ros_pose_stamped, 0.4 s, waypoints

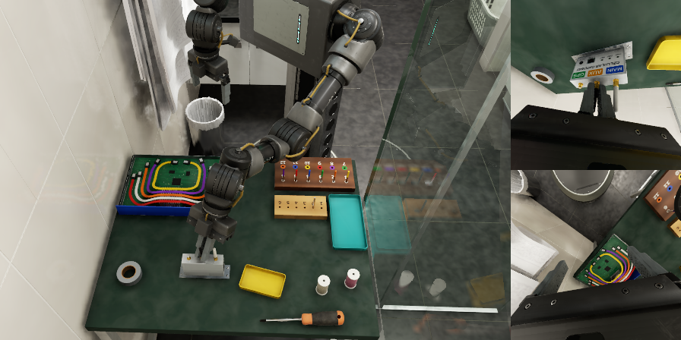R 456 12 236, 0 0 -100, 0 100 0, 110. L 796 305 91, 52 7 -85, -13 99 0, 8. Camera 1111 763 1077, -47 -42 -77, -66 75 0
right_pose: {position: {x: 0.4557, y: 0.0122, z: 0.2357}, orientation: {x: 0.000, y: -1.000, z: 0.000, w: 0.000}}
right_gripper: {position: 0.1100}
left_pose: {position: {x: 0.7965, y: 0.3046, z: 0.0908}, orientation: {x: -0.065, y: 0.960, z: 0.016, w: 0.272}}
left_gripper: {position: 0.0081}

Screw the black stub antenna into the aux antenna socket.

right_pose: {position: {x: 0.4562, y: 0.0120, z: 0.2359}, orientation: {x: 0.000, y: -1.000, z: 0.000, w: 0.000}}
left_pose: {position: {x: 0.7978, y: 0.3045, z: 0.0911}, orientation: {x: -0.195, y: 0.943, z: 0.051, w: 0.264}}
left_gripper: {position: 0.0193}
